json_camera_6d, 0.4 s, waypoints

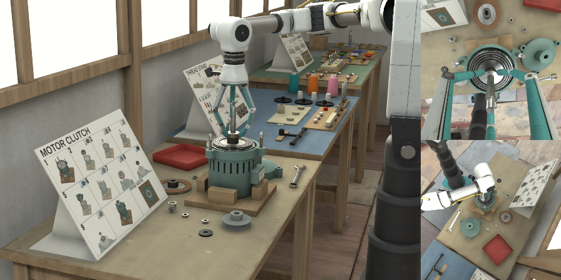R 66 -23 1736, -1 96 29, 85 -15 50, 33, tips 0 -22 199, 19 11 199, -21 12 199. Base. Camera 696, 1 -96 -29
{"arm": {"position": [0.066, -0.023, 1.736], "rotation": [-0.521, -0.249, 0.817, 0.854, -0.145, 0.500], "gripper": 0.033, "thumb": [0.000, -0.022, 0.199], "index": [0.019, 0.011, 0.199], "middle": [-0.021, 0.012, 0.199]}, "base": [0.000, 0.000, 0.000]}

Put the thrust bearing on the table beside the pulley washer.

{"arm": {"position": [0.066, -0.048, 1.728], "rotation": [-0.520, -0.249, 0.817, 0.854, -0.145, 0.500], "gripper": 0.018, "thumb": [0.000, -0.011, 0.196], "index": [0.005, 0.003, 0.195], "middle": [-0.007, 0.004, 0.195]}, "base": [0.000, 0.000, 0.000]}
